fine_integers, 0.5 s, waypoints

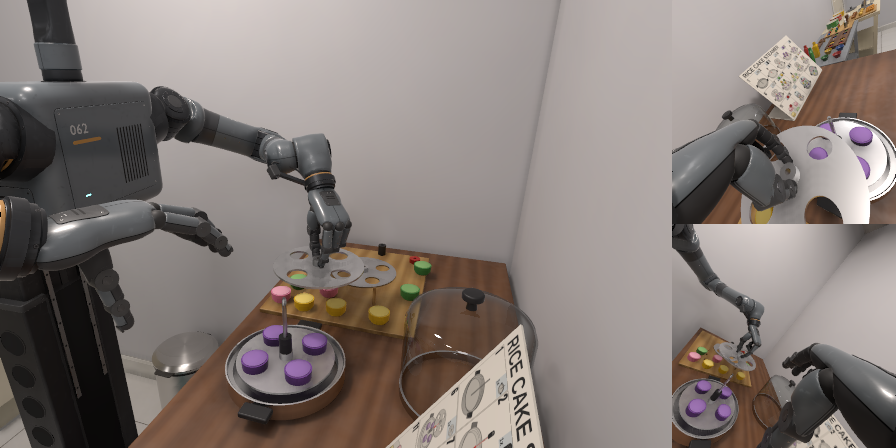R 436 -290 332, 25 44 -86, 44 75 50, 96, tips 17 -13 122, 29 106 123, 6 107 125, -18 107 121. L 507 80 196, -10 -7 -99, -73 69 2, 8, tips 16 -29 123, 25 -63 125, 6 -45 63, -14 -43 57. Base. Camera 705 -627 544, -22 91 -35, 97 24 1
43551,-28959,33191,7600,28091,7608,9600,1685,-1270,12194,2906,10597,12349,560,10701,12461,-1797,10680,12108,50735,8030,19631,11991,-27770,441,821,1621,-2921,12322,2496,-6306,12484,560,-4479,6340,-1354,-4265,5655,0,0,0

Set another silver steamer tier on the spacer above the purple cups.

43531,-28969,33193,7598,28090,7621,9600,1682,-1267,12195,2905,10593,12351,560,10697,12462,-1797,10676,12109,48338,-2910,22380,8042,-29144,283,0,2073,-4646,11806,2402,-4719,11932,560,-4481,6331,-1342,-4258,5668,9,1,-2
